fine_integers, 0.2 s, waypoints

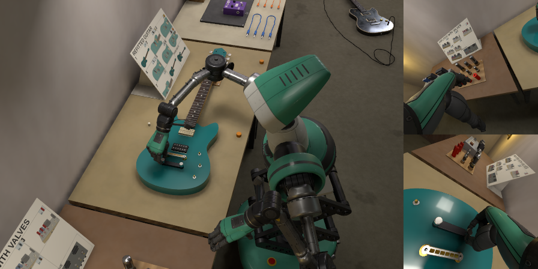R 565 -66 77, 0 -2 -100, 52 85 -2, 3, tips 14 34 124, 16 60 125, 7 44 67, -10 40 60, -21 40 54. L 337 415 258, 0 0 -100, -100 0 0, 96, tips 15 12 123, 21 -106 124, 4 -106 125, -13 -107 122, -28 -104 102. Base. Camera 439 1023 1400, -3 -68 -74, -100 7 -3
56522,-6569,7662,8487,30213,-369,289,1375,3388,12392,1588,5995,12463,671,4359,6736,-994,4027,5981,-2137,4014,5448,33713,41545,25813,22199,-22208,-2,9600,1502,1201,12308,2110,-10569,12423,396,-10622,12529,-1255,-10689,12155,-2815,-10439,10221,0,0,0

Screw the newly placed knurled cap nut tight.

56458,-6451,7822,14786,27582,-166,0,1636,4499,12058,1717,5071,12166,671,4359,6436,-994,4127,5681,-2137,4114,5248,33713,41545,25815,22209,-22210,3,9600,1502,1199,12308,2110,-10566,12424,396,-10619,12530,-1255,-10691,12154,-2815,-10438,10222,2,3,2
